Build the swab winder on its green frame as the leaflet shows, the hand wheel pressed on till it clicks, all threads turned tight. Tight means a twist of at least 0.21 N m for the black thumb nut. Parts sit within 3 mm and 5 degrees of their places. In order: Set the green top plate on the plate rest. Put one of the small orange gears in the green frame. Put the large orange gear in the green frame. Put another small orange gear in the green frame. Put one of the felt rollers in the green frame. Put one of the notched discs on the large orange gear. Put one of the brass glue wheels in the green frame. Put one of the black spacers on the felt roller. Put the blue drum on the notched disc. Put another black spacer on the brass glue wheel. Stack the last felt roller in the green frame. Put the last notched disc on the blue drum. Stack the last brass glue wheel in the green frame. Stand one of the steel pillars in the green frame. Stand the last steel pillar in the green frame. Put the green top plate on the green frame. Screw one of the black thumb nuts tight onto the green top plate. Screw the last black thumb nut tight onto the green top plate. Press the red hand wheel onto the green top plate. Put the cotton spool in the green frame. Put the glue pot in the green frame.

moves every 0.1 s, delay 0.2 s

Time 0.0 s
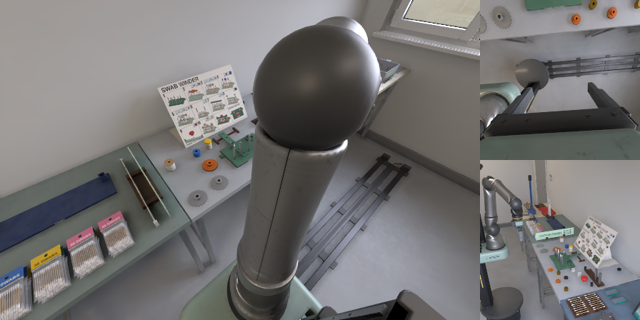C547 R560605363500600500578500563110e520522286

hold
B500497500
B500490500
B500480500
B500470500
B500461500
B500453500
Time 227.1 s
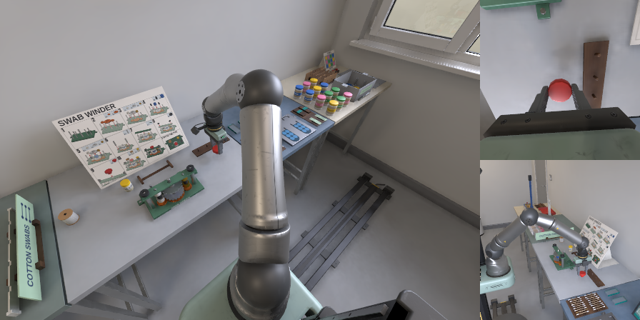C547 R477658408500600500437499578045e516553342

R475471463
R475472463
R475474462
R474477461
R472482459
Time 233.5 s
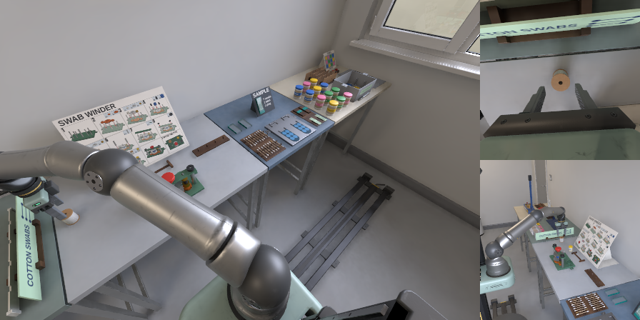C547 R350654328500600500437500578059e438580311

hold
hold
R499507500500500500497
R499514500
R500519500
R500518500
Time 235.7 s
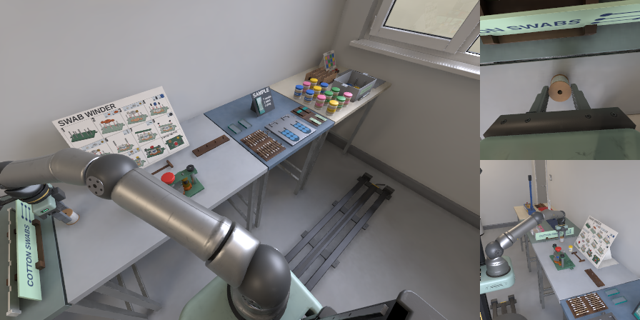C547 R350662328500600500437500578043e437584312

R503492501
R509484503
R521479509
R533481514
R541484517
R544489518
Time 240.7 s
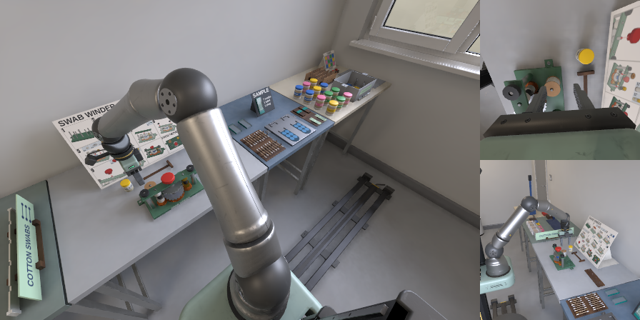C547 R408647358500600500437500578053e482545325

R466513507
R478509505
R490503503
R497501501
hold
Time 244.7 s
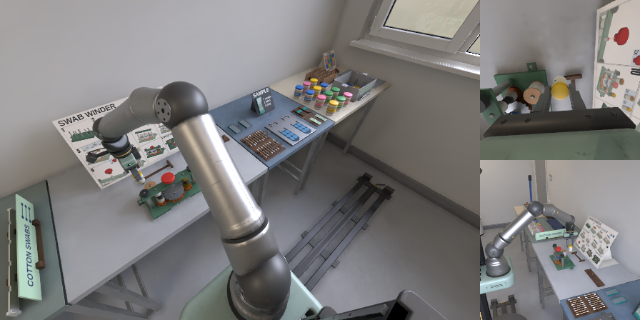C547 R406652366500600500438500578034e477554331

R550499513
R549500514
R544502512
R537503509
R523504506
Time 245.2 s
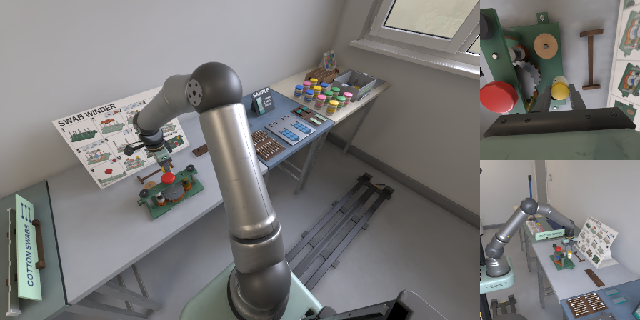C547 R433652374500600500438500578034e494545330

R511504503
hold
hold
hold
R500503500
R500506500
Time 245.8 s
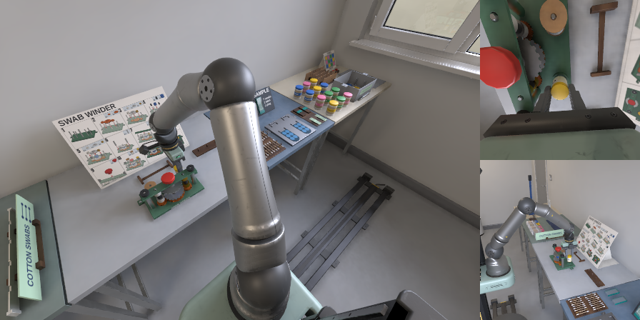C547 R442654376500600500438500578034e500543329

R500508500
R500507500
R500507500
R500506500
R500504500
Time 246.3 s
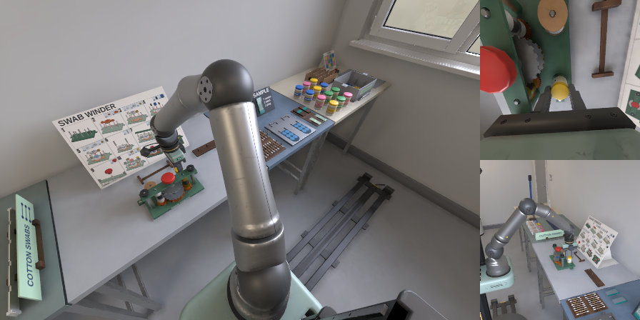C547 R442657376500600500438500578034e499544331

hold
hold
R500501500500500500510
hold
hold
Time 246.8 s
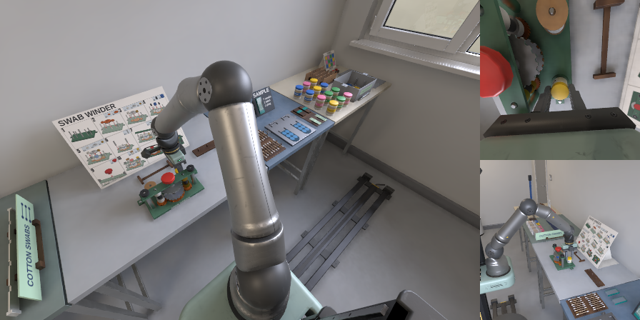C547 R442658376500600500438500578035e499545331

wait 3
R500492500
R500482500
R500470500
R500462500
R500456500
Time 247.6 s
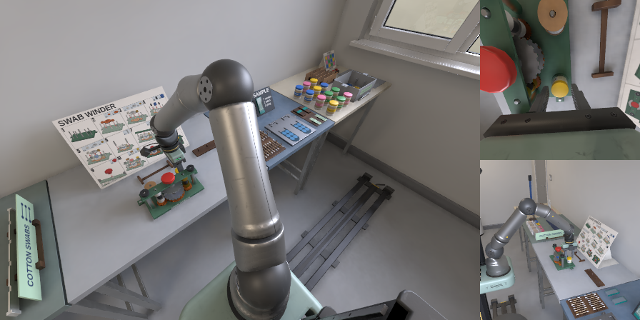C547 R442655376500600500438500578044e499543330

R500455500500500500540
R500454500500500500540
R500455499500500500540
R502458497500500500526
R505463494
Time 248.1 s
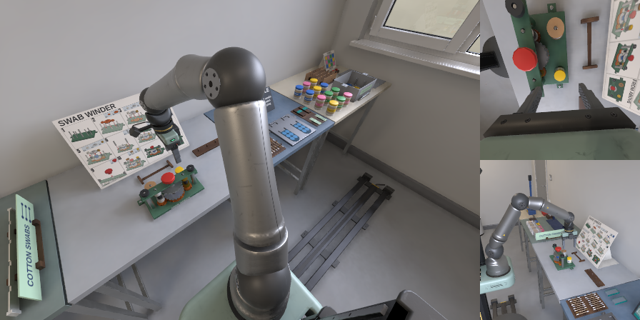C547 R442632376500600500438500578084e503536320

R507476491
R507489491
R505497495
R502499498
hold
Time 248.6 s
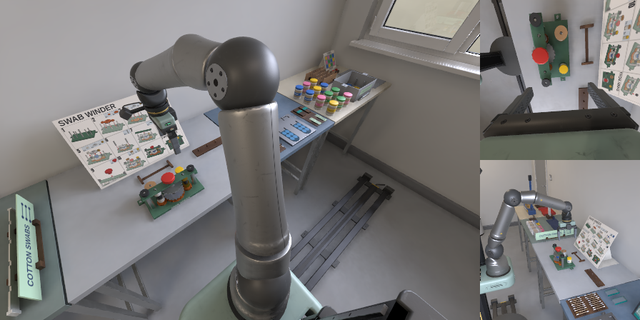C547 R444615372500600500438499578110e506531311

hold
hold
hold
hold
hold
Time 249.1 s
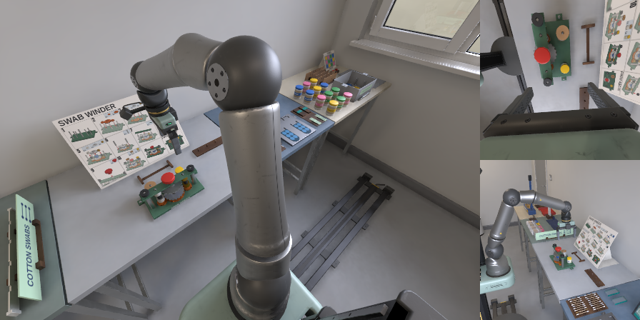C547 R445615372500600500438500578110e507530310

hold
hold
hold
hold
hold
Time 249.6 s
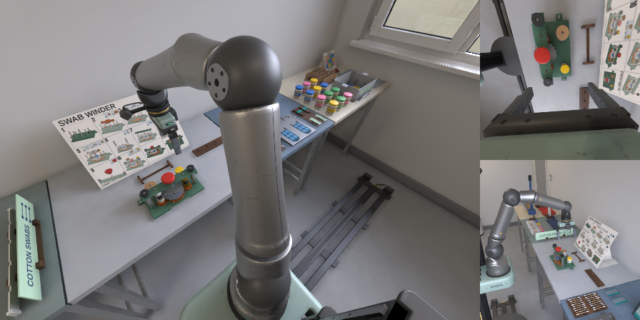C547 R445615372500600500438500578110e506530310

done
